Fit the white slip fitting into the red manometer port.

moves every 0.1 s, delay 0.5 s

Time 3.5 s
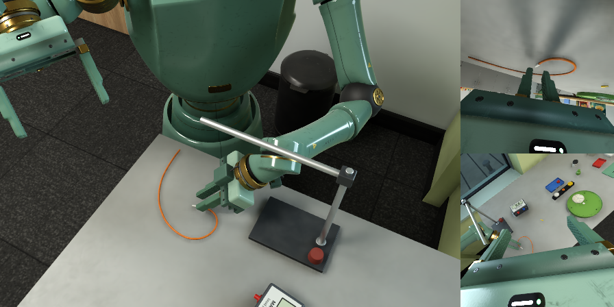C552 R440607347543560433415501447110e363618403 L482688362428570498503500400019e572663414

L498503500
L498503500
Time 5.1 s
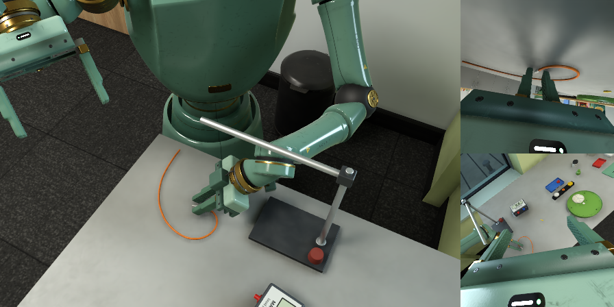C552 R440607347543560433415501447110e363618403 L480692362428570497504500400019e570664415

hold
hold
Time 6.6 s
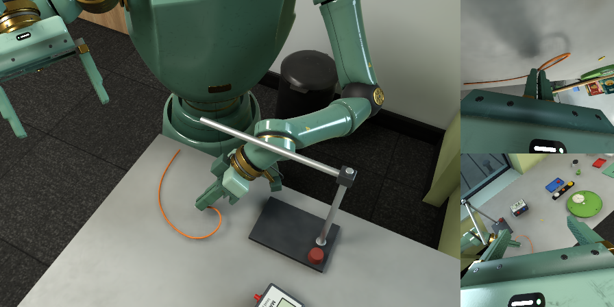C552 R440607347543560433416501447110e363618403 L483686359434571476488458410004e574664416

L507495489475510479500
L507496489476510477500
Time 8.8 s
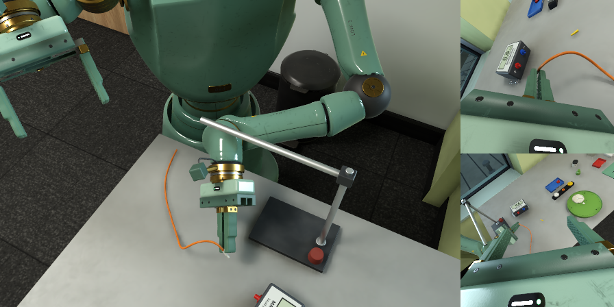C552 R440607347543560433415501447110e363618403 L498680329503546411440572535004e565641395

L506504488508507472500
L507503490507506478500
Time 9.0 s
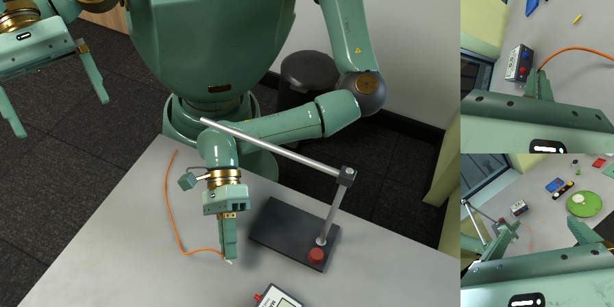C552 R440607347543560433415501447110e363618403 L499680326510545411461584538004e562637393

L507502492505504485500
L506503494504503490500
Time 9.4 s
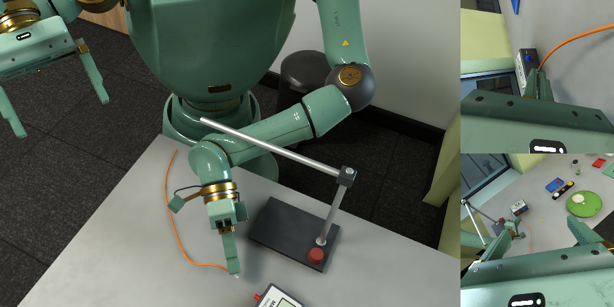C552 R440607347543560433415501447110e363618403 L502682320522544413511588547004e554630390

hold
L500499500500500500500
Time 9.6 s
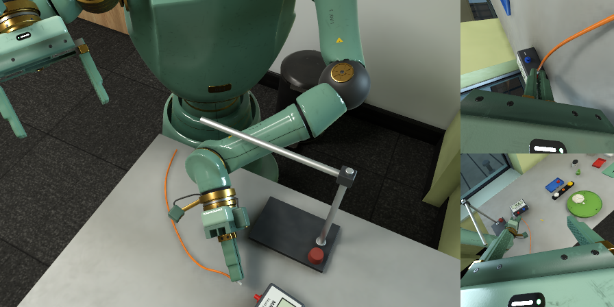C552 R440607347543560433415501447110e363618403 L503683318526545414528581551004e551628389

hold
L500499500
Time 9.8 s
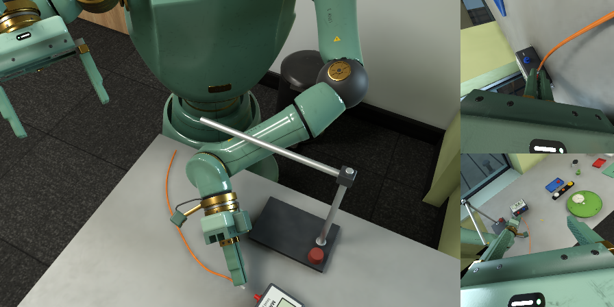C552 R440607347543560433415501447110e363618403 L505684316527545415536577552004e550628389

L505501499500501501500
L509501497501502502500
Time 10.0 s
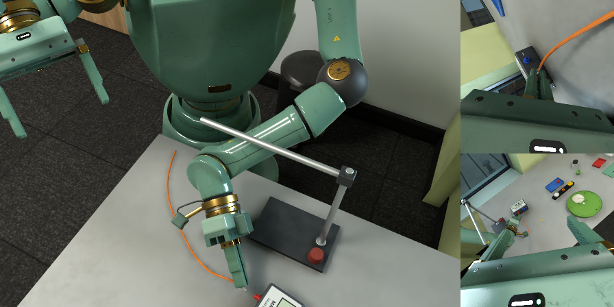C552 R440607347543560433415501447110e363618403 L505684316527545415537577552004e550627389

L509501496
L505500497
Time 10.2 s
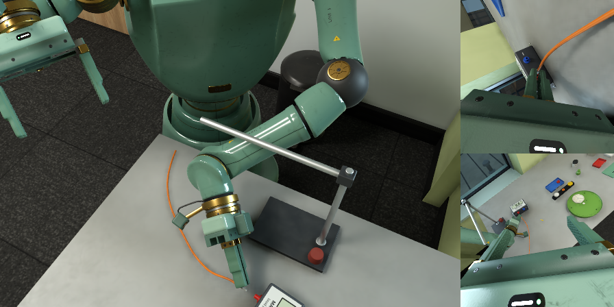C552 R440607347543560433415501447110e363618403 L505684316527545415538576552004e550627389

L504500498
L504499498
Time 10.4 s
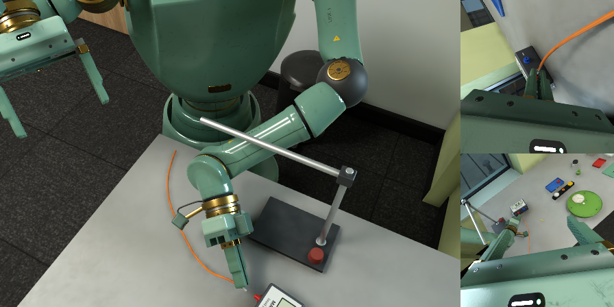C552 R440607347543560433415501447110e363618403 L505684315527545415537577552004e551627389

L504499498
L504500497
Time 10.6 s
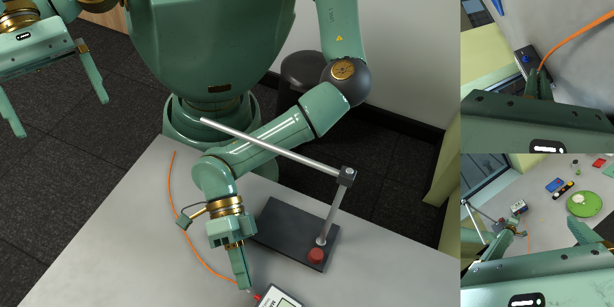C552 R440607347543560433415501447110e363618403 L507684315526546415537577552004e552627389

L504500498
hold
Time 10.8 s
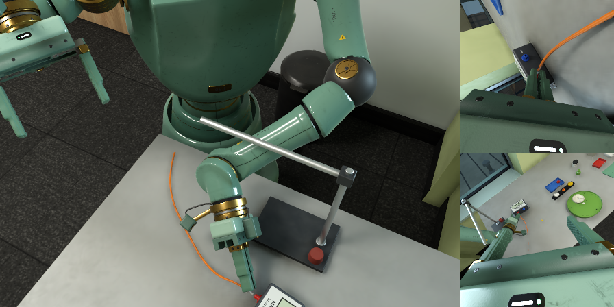C552 R441607347543560433415501447110e363618403 L508684314525546415537577552004e553626389

hold
L504500497
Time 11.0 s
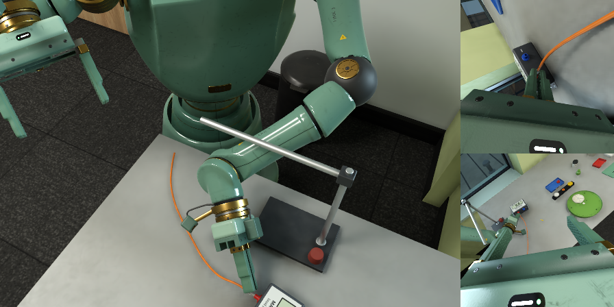C552 R440607347543560433415501447110e363618403 L509684314525546415537577552004e554626389

L505500497
hold
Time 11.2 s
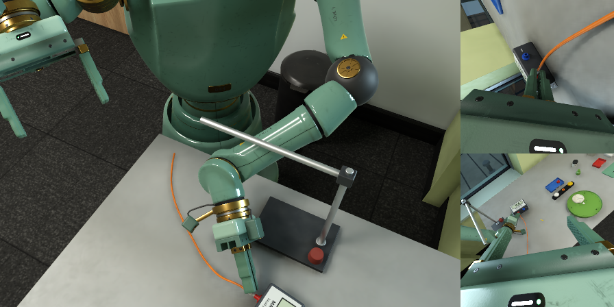C552 R440607347543560433415501447110e363618403 L509684313525546415537577553004e554626389

L505500497
hold
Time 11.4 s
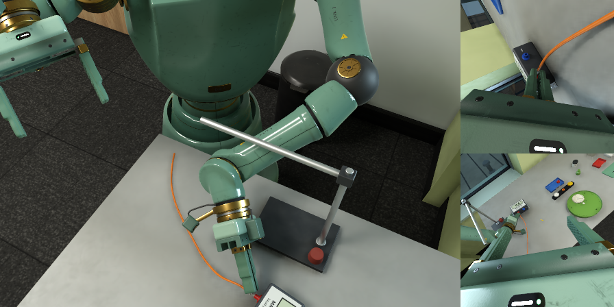C552 R440607347543560433415501447110e363618403 L509684313524546415537577552004e554626389

hold
L507500495
L509500494
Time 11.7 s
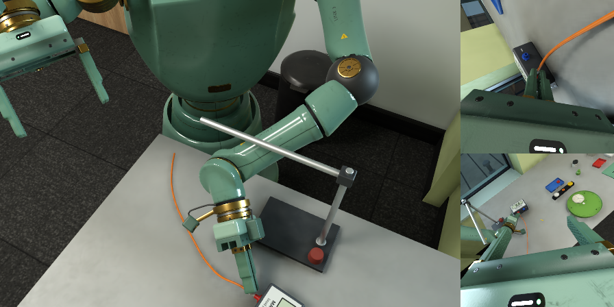C552 R440607347543560433415501447110e363618403 L509684313524547415537577552004e554626389

L510500493
L511500493
L512500492
L511499492
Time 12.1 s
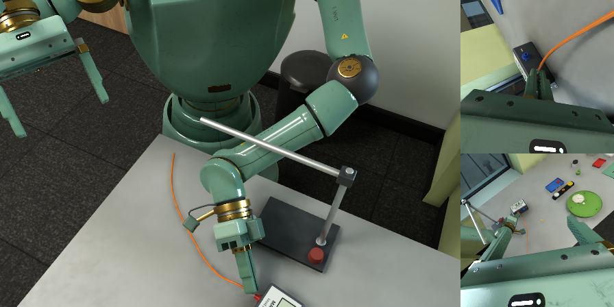C552 R440607347543560433416501447110e363618403 L509684313524547415537577552004e555626389

hold
hold
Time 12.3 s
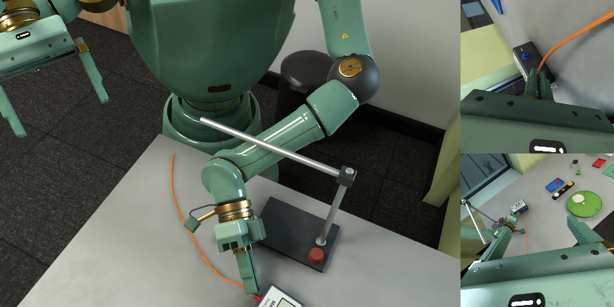C552 R440607347543560433415501447110e363618403 L510684313523547415537577552004e555626389

hold
L506499496
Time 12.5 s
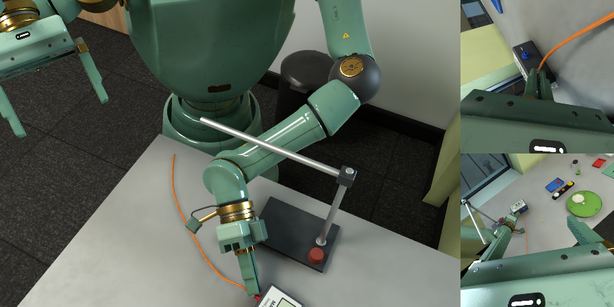C552 R440607347543560433415501447110e363618403 L510684312523547415537577552004e555626389

L502499499
L500499500
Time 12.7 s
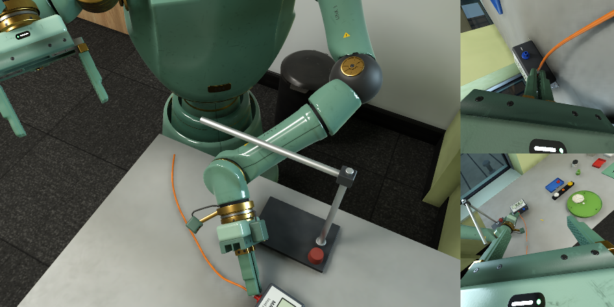C552 R440607348543560433415501447110e363618403 L510684312523548415537576553004e556625388

L499499501
hold
R500499501
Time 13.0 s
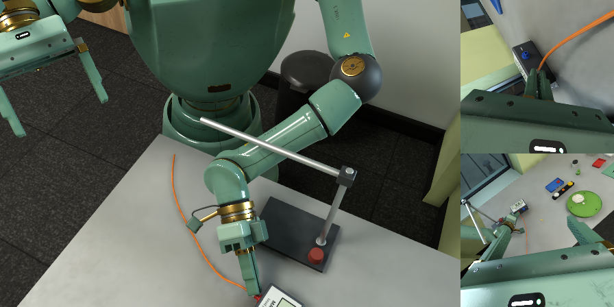C552 R440607347543560433415501447110e363618403 L510684312523548415537576553004e556625389

hold
L498499502
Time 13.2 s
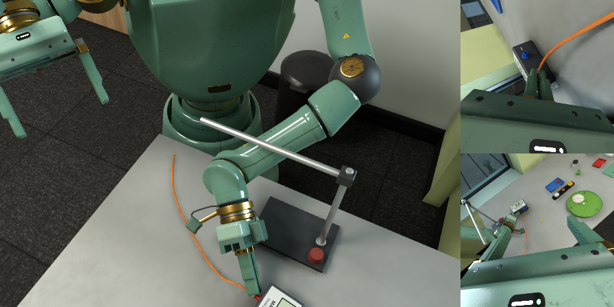C552 R441607347543560433416501446110e363618402 L510684312524547415537576553004e555626389

L499499502
hold
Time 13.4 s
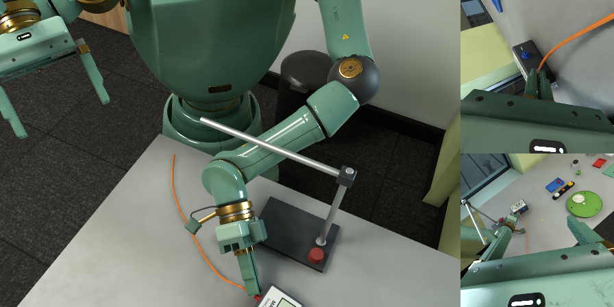C552 R441607347543560433416501446110e363618402 L510684312525546415537577553004e555626389

L500499501
hold
R500500501
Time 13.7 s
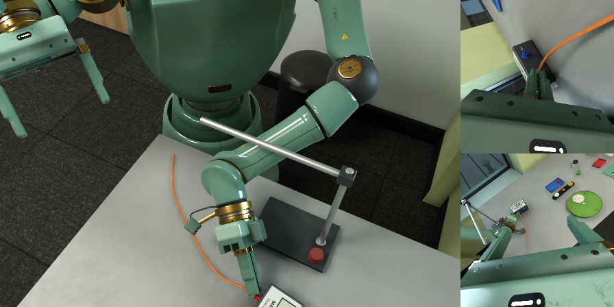C552 R441607347543560433415501447110e363618403 L510684312525546415537577553004e554626389

L499499501
L499499501500500500522
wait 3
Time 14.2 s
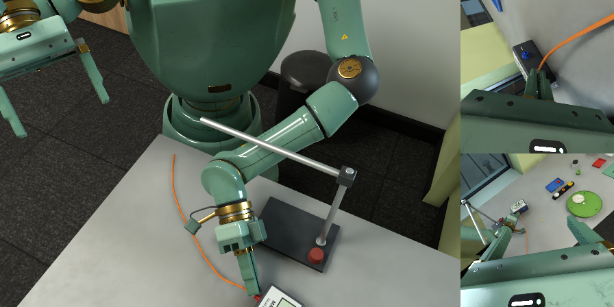C552 R441607347543560433415501447110e363618403 L510684312525546415537577553004e554626389

hold
L498497505499501500500
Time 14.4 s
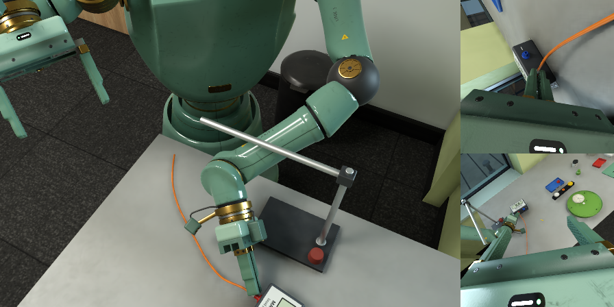C552 R441607347543560433415501447110e363618403 L510684312525546415537577553004e554626389

L494494510497501499500
L488487517495502498500
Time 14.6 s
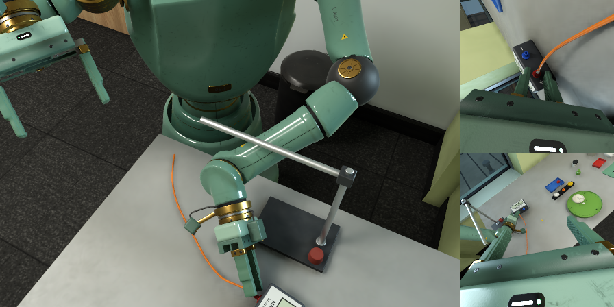C552 R441607347543560433415501447110e363618403 L510684312525546415537577553026e554626389

L482480522493504498500
L479476523492504497500
L478475522492503497500
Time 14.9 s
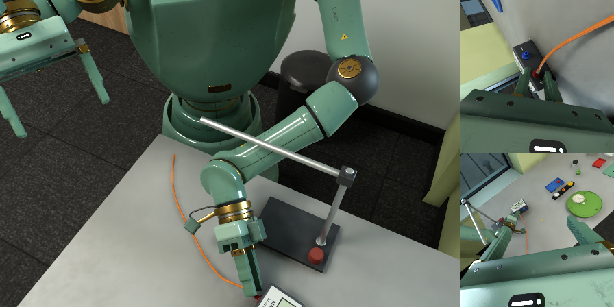C552 R441607347543560433415501447110e363618403 L510684312525546415537577553026e554626389

L479477518492503497500
L484481513493503498500
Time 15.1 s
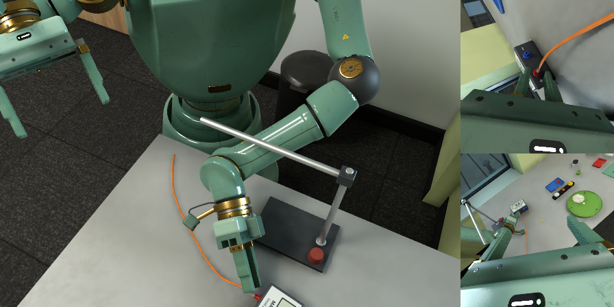C552 R441607347543560433415501447110e363618403 L509683315525544414538577551026e555626389

L490488508
L496495503499500499500
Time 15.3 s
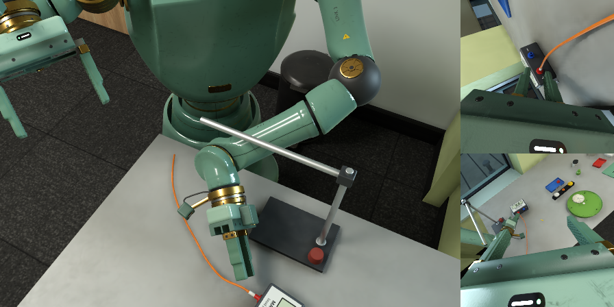C552 R441607347543560433416501447110e363618403 L505679319522540411541579546026e555626389

hold
hold
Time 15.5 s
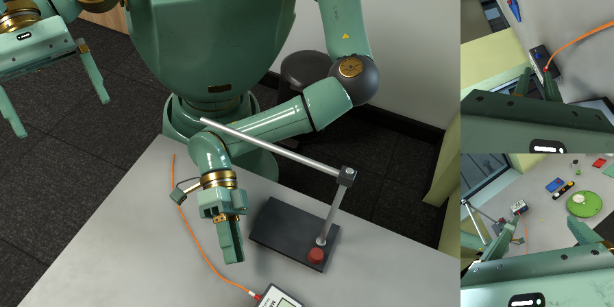C552 R441607347543560433416501447110e363618403 L500674324521534408544581540026e554626388

hold
hold
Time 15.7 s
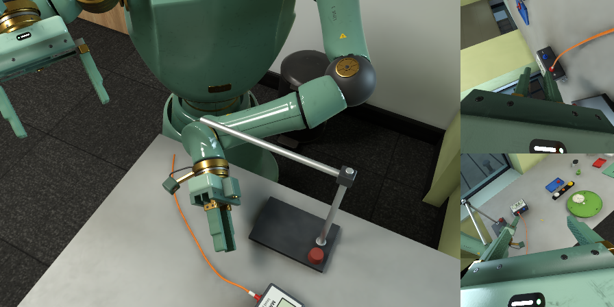C552 R441607347543560433416501447110e363618403 L497670327519529406546582535026e553626388

hold
hold
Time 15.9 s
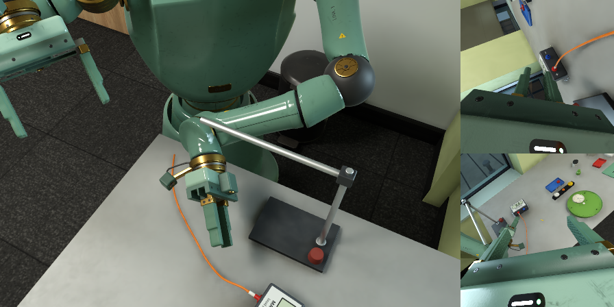C552 R441607347543560433415501447110e363618403 L496668328519528406546582534026e552626388

hold
hold
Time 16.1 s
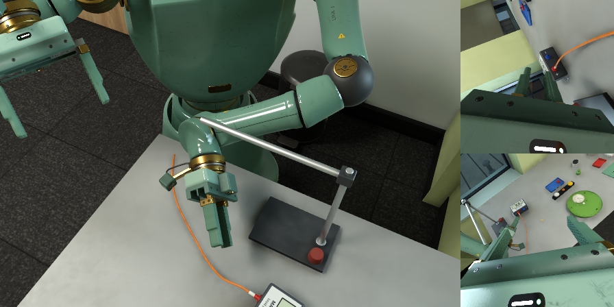C552 R441607347543560433415501447110e363618403 L496668328519528406547582534026e552626388

hold
hold
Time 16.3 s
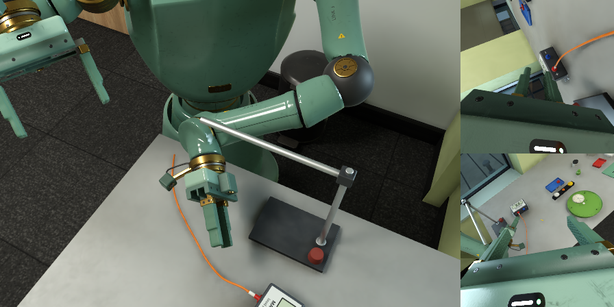C552 R441607347543560433415501447110e363618403 L496668328519528406547582534026e552626388

hold
hold
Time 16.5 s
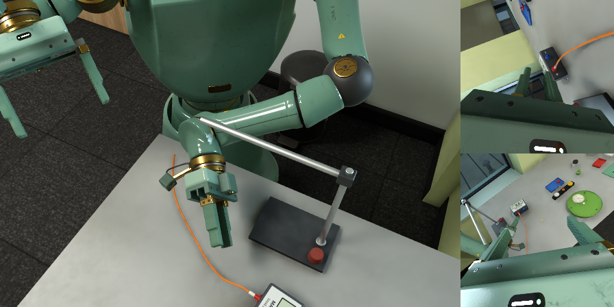C552 R441607347543560433415501447110e363618403 L496668328519528406547582534026e552626388

hold
hold
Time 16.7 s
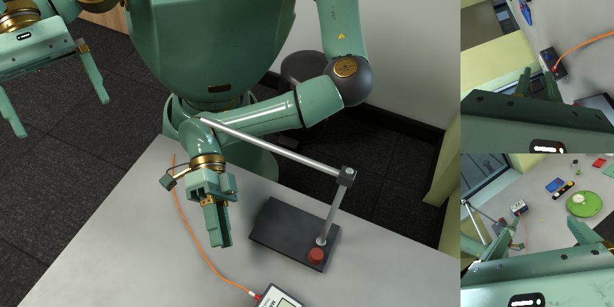C552 R441607347543560433415501447110e363618403 L496668328519528406547582534026e552626388

done
